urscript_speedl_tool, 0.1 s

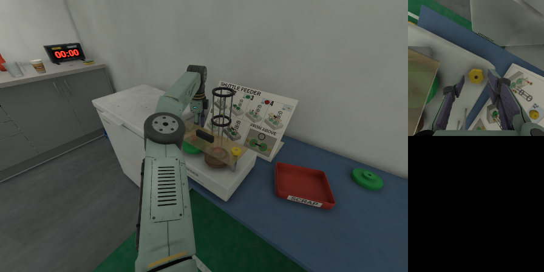R -27 436 683, 1 100 4, 22 -4 97, 48. Base. Camera 514, 0 59 80, 100 0 0

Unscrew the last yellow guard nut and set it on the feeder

speedl(in_tool([-0.009, -0.024, -0.114, -0.04, 0.01, 1.71]), a=5)
rq_move(153)
set_base([0.000, 0.000, 0.00])
